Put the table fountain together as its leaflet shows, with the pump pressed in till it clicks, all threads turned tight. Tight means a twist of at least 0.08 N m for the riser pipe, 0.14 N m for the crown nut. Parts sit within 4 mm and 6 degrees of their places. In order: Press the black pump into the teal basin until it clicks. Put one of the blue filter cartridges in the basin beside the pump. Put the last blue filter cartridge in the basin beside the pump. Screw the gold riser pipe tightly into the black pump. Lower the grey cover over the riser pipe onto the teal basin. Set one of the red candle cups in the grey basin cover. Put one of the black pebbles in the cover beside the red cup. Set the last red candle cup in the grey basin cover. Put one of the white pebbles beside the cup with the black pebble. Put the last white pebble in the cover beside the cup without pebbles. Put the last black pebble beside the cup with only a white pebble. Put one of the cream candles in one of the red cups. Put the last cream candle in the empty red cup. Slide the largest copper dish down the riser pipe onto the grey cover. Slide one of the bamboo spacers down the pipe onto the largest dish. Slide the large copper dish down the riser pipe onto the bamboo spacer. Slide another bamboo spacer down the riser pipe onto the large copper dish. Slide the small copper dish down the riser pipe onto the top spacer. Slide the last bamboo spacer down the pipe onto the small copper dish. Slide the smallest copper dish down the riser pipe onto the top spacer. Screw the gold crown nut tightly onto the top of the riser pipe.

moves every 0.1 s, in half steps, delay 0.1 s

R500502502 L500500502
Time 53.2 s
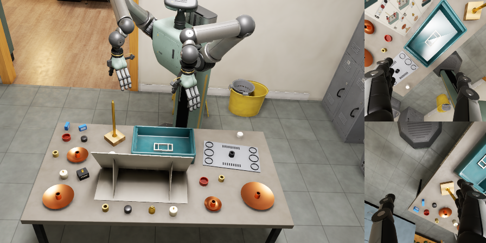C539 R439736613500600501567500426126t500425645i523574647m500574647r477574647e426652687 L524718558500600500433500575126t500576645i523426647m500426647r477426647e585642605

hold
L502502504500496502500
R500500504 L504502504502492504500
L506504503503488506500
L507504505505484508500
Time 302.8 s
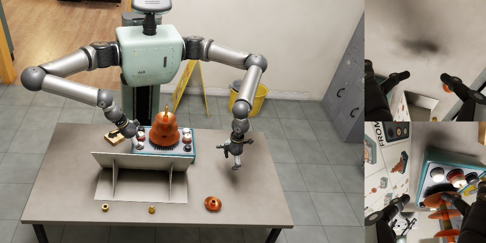C539 R479765526544587521463497593062t500459639i523602629m500539641r477600631e374683518 L590773515500600500537500407061t500540637i523398629m500462639r477398630e605676583

B509494515
hold
hold
hold
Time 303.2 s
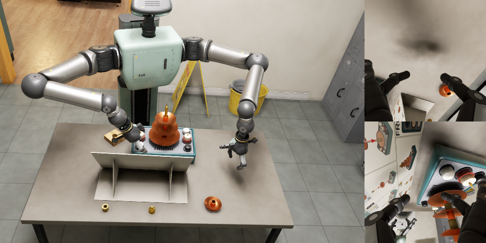C539 R480764526544587521462497592062t500459639i523602629m500539641r477600631e376683513 L591773516500600500538499407061t500540637i523398629m500462639r477398630e605676584

hold
hold
hold
hold
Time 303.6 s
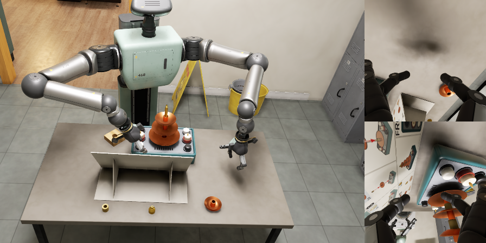C539 R480765525544587521462497592062t500459639i523602629m500539641r477600631e376683513 L591773515500600500538500407061t500540637i523398629m500462639r477398630e605676584

R500474500494492500500 L488502482497498503500
R503446495489484501500 L475504459493496511500
R509434482484474504500 L458512430488492522500
R511436466480466505500 L446522406482488530500
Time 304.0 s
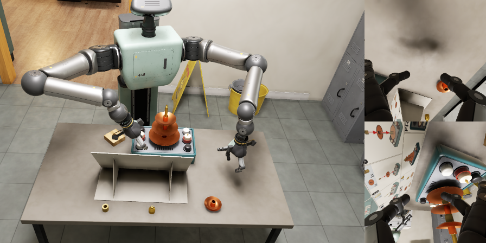C539 R481753522540590519448505586062t500459639i523602629m500539641r477600631e378677512 L584775504489599493542498409061t500540637i523398629m500462639r477398630e603679580

R507442442476458506500 L440528396479484536500
R494446424473450508500e537444493 L440526396480484538500
R481434419470440511500 L443524401480486536500
R469418418468430512500 L446526410483488533500
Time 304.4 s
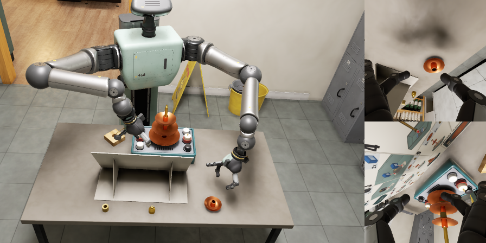C539 R479742507529595515423514562062t500459639i523602629m500539641r477600631e386665511 L572780484468592479551499414061t500540637i523398629m500462639r477398630e596690571

R463414418469424515500e542400521 L462530437488492522500
R457422417473424518500e547386533 L478530465493496513500
R451442407475428518500e552406530 L491518485
R449476400479432517500e555434520
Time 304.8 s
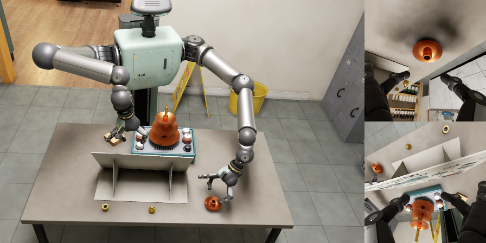C539 R470726489512599507401511508062t500459639i523602629m500539641r477600631e395645516 L567785474458587473555500416061t500540637i523398629m500462639r477398630e590697566

R448520398485436517500e553468501
R450556403488446515500e547508479 L500502502
R454586412491466510500
R458600423495486505500
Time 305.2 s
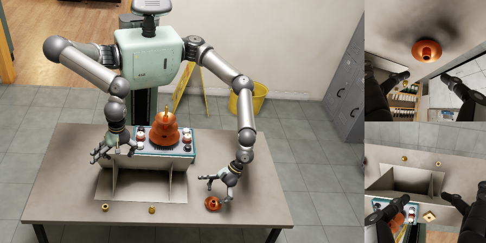C539 R459738465500600501405501469062t500459639i523602629m500539641r477600631e404645514 L567785474459587473555500416061t500540637i523398629m500462639r477398630e591697566

R456608437e502572459
R457614452e489586460
R458620477e477586469
R466620504e472578480
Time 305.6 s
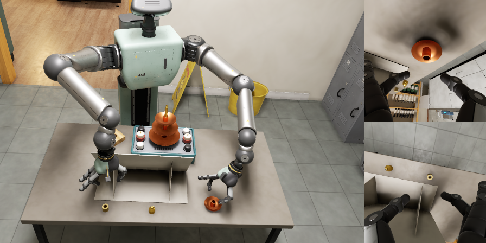C539 R451758457500600501405500468062t500459639i523602629m500539641r477600631e402660507 L567785474459587473555500416061t500540637i523398629m500462639r477398630e591697566

R476618514e475580483
R487610511e487578484
R494590507e499562487
R497566503e504546491
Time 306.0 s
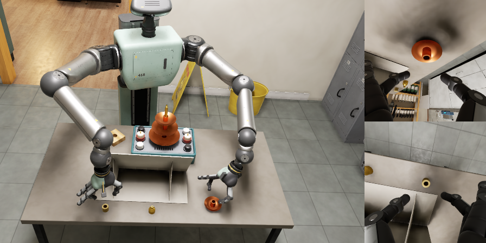C539 R447781459499600501405500469062t500459639i523602629m500539641r477600631e399676503 L567785474459587473555500416061t500540637i523398629m500462639r477398630e591697566

R501532502e503528495
R499512504
hold
hold
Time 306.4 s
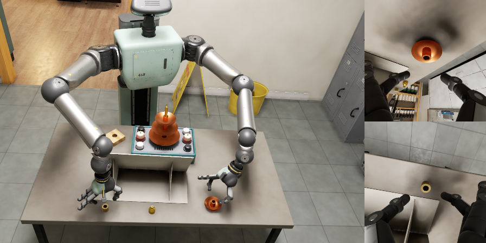C539 R447785459500600500405500469062t500459639i523602629m500539641r477600631e399679503 L567785474459587473555500416061t500540637i523398629m500462639r477398630e591697566

hold
hold
hold
L501500502
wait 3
R499524504t500503495m500497495r500502498
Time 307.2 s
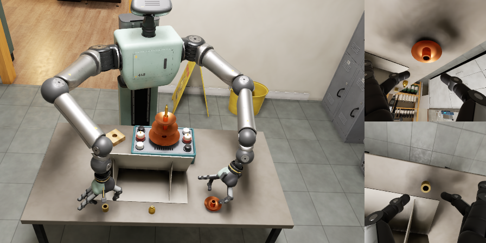C539 R447785459500600500405500469062t500459639i523602629m500539641r477600631e399679503 L567785474459587473555500416061t500540637i523398629m500462639r477398630e591697566

R497548503t500507491m500493491
R495554503t500509491m500491491
R495546503t500509494m500490495
R497538503m500490498
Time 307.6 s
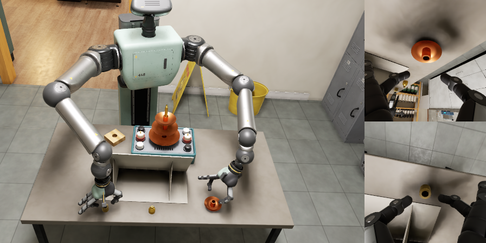C539 R447795459500600501405500469044t500468630i523602629m500530631r477599632e400684502 L567785474459587473555500416061t500540637i523398629m500462639r477398630e591697566

R500530502500500500500t500504499m500490499
R500520502t500503500m500494499
R500512502t500503501m500495500
R500506502t500505501m500495500
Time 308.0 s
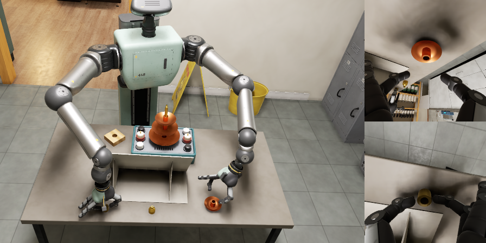C539 R446800459500600501405500469030t500473628i523602629m500521631r477599632e401687502 L567785474459587473555500416061t500540637i523398629m500462639r477398630e591697566

Rt500506501
hold
Rt500499500
Rt500501499i500499501m500495498r500502498
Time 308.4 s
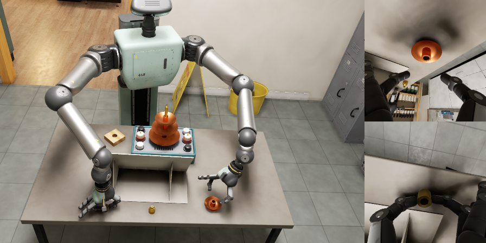C539 R447800459500600501405500469024t500477629i523602629m500518631r477599632e401687502 L567785474459587473555500416061t500540637i523398629m500462639r477398630e591697566

Rt500503497i500495504m500491495r500499501
Rt500506497i500494505m500490495r500496504
Ri500494505r500494505
R500498502t500507498i500494505m500490496r500494505
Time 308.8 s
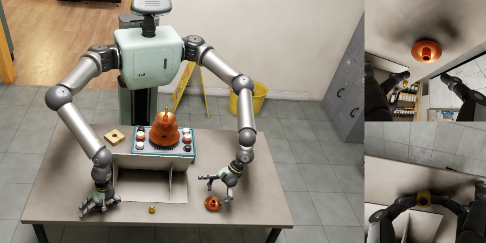C539 R446800459500600501405500469021t500477628i523597634m500516630r477595635e401687502 L567785474459587473555500416061t500540637i523398629m500462639r477398630e591697566

R500480502i500493505r500494504
R501456502i500493504
R501430502i500493504
R503412503i500493504
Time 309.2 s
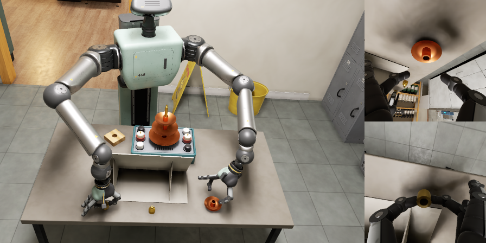C539 R447791459500600501405500469021t500477629i523588639m500516630r477586642e399682503 L567785474459587473555500416061t500540637i523398629m500462639r477398630e591697566

R507394504i500493504m500489495r500503498
R511380505t500506497i500493504
R517374506i500493503e505434512
R525374508e517428513
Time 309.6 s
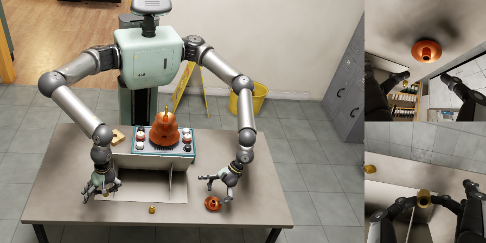C539 R449766460500600500405500469021t500477629i523580644m500516630r477585643e397670505 L567785474459587473555500416061t500540637i523398629m500462639r477398630e591697566

R532378510e530424514
R540380514e538414520
R548386529e543410525
R556398547e540418531
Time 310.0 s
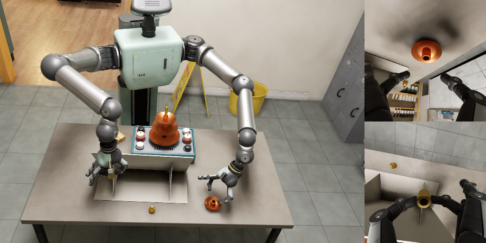C539 R459737464500600500405500469021t500478628i523577645m500516631r477585642e403652510 L567785474459587473555500416061t500540637i523398629m500462639r477398630e591697566

R561416569e531432531
R562438590e523442531
R562460605e516458525
R560474612e516470518
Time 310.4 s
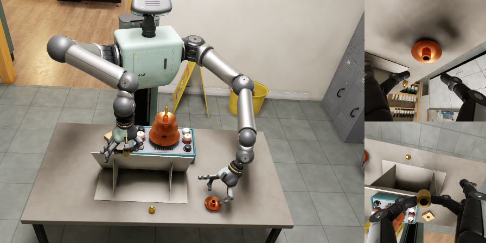C539 R471725481500600500405500469021t500478628i523577645m500516631r477585642e407639517 L567785474458587473555500416061t500540637i523398629m500462639r477398630e591697566

R559486616e521466522
R557492616e526470519
R556494620e528480511
R554496621e533486506
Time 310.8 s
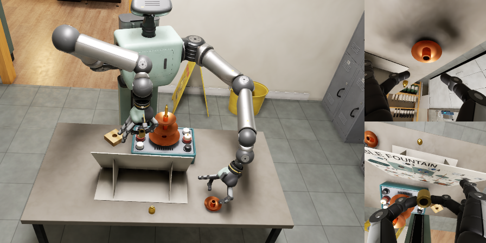C539 R484722505499600500405499469021t500478628i523577645m500516631r477585642e412633521 L567785474458587473555500416061t500540637i523398629m500462639r477398630e591697566

R553496623e540486506
R550496620e546486507
R550496622e553486509
R547496623e559486513
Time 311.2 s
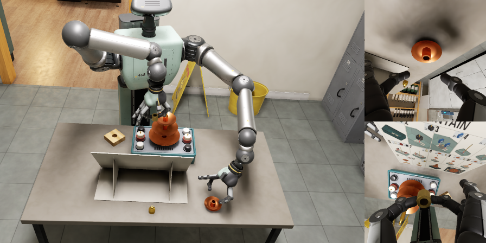C539 R495721531500600499405499469021t500478628i523577645m500516631r477585642e423629523 L567785474459587473555500416061t500540637i523398629m500462639r477398630e591697566

R543496614e558488515
R538498602e558490515
R527502581e547496512
R517506556e532500506
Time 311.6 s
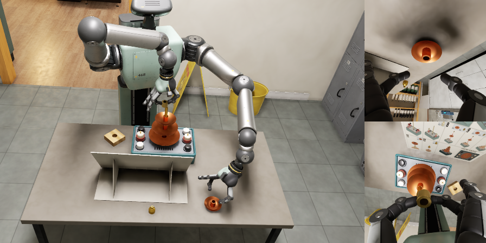C539 R503720553500600499405500469021t500478628i523577645m500516631r477585642e435626527 L567785474458587473555500416061t500540637i523398629m500462639r477398630e591697566

R507506529e516502500
Re503502497
hold
R498500501502500500500
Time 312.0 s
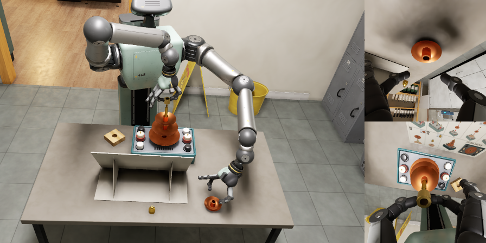C539 R504721556500600500405500469021t500478628i523577645m500516631r477585642e437626527 L567785474459587473555500416061t500540637i523398629m500462639r477398630e591697566

R500500502
hold
hold
R500506502
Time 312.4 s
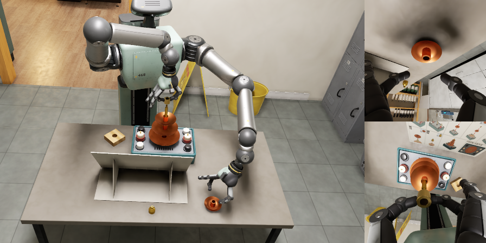C539 R504721556500600501405500469021t500478628i523577645m500516631r477586642e437627527 L567785474459587473555500416061t500540637i523398629m500462639r477398630e591697566

R500512502
R500516502
R500516502
R500516502
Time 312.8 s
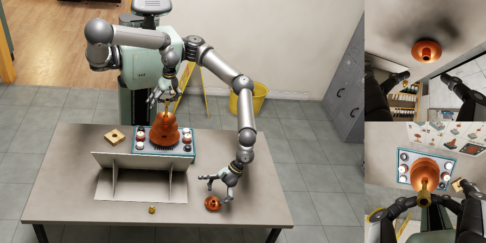C539 R504724556500600501405500469021t500478628i523577645m500516631r477586642e438628526 L567785474459587473555500416061t500540637i523398629m500462639r477398630e591697566

R497516503
hold
hold
R500502502
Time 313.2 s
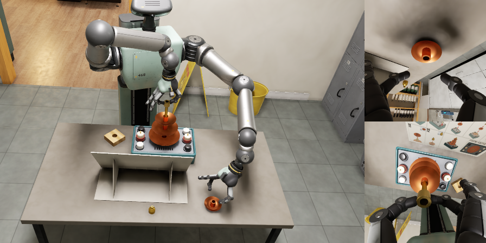C539 R504726556500600501405500469021t500478628i523577645m500516631r477586642e439629525 L567785474459587473555500416061t500540637i523398629m500462639r477398630e591697566

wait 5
R498502501
hold
hold
hold
R498508501 L498524501t500496496m500504496
R497518503 L498548501t500493492m500507492
R500526502 L496556501t500490493m500510493
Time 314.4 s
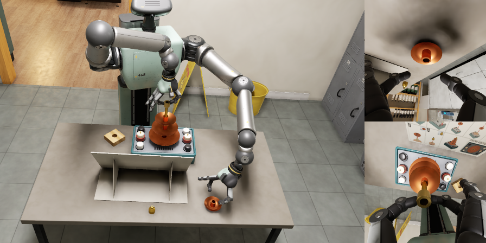C539 R504727557500600501405500469021t500478628i523577645m500516631r477586642e440629525 L567790474458587473555500416053t500537633i523398629m500466635r477398630e589700565

R500532502 L496548499t500491496m500510496
R500546502 L498538501m500510498
R500558502 L500528502t500496499m500510499
R498550501e521518489 L500522502t500497500m500510499
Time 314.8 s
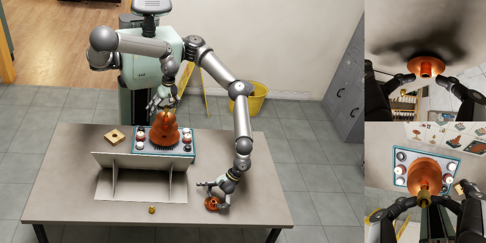C539 R504737557500600501405500469021t500478628i523577645m500516631r477586642e445634522 L567798474459587473554500416033t500528628i523398629m500478631r477398630e586705564

R498532501 L500514500t500496501m500505500
R500516502 Lt500493501m500505500
R498510501 Lt500490500m500499500
Lt500500499m500501499
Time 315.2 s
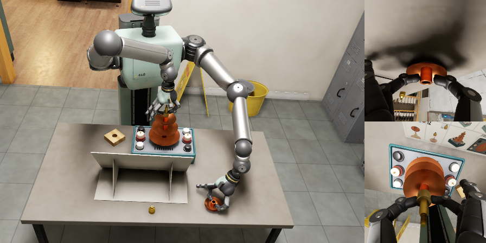C539 R504741557500600501405500469021t500478628i523577645m500516630r477586642e447636521 L567800474459587473555500416021t500522629i523398629m500483631r477398630e585706563

Lt500501499i500503502m500504498r500501501
Lt500500498i500506505m500509496r500505504
Lt500498498i500506505m500509496r500508506
Lt500494498i500506505m500509497r500507505
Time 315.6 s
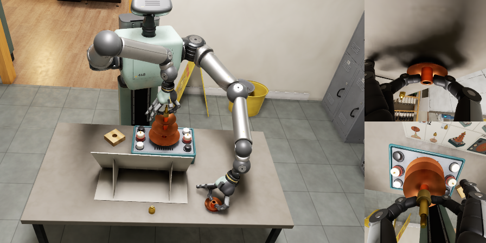C539 R504741557500600501405500469021t500478628i523577645m500516630r477586642e447636521 L567800474459587473555500416019t500523628i523402633m500486629r477403634e585706563

Lt500493498i500506505r500506505
Rt500504499m500491496r500502499 Li500507505m500508497r500507504
Rt500501500m500497499r500501500 Lt500493497m500509496r500507504
R500500502t500499500m500500501 Lt500493497i500507504m500510496r500504503
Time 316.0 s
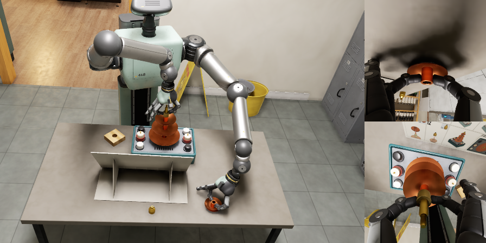C539 R504741557500600501405500469021t500477629i523577645m500516630r477587641e447636521 L567800474458587473555500416018t500522629i523407637m500486630r477412641e585706563

Rm500501500 Li500507504m500511495
R500496502t500499500 Lt500493497i500507504
R498484500m500501499
R497472495t500497499i500502499m500503499r500502499 Li500507504
